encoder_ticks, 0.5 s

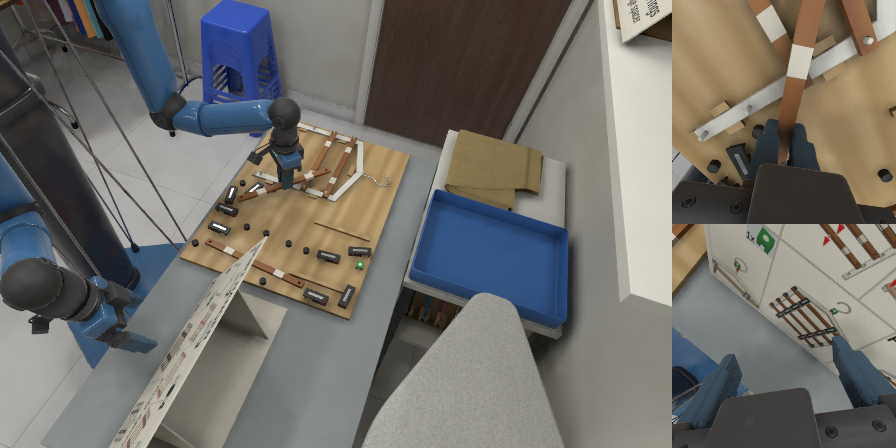R joints 30 -13 134 26 -111 -68, 365 -276 136, 33 29 -90, 75 -66 6, 94. L joints 3 2 110 0 -111 45, 439 233 62, 1 0 -100, 74 -67 0, 15. Torso joints 670. Base. Camera 770 -510 920, -14 60 -78, 94 33 8
2393,1904,3576,2348,786,1275,94,2080,2070,3297,2048,780,2564,15,670,0,0,2048

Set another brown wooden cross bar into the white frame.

2393,1904,3576,2348,786,1275,94,2225,2026,3347,2045,772,2835,0,670,0,0,2048
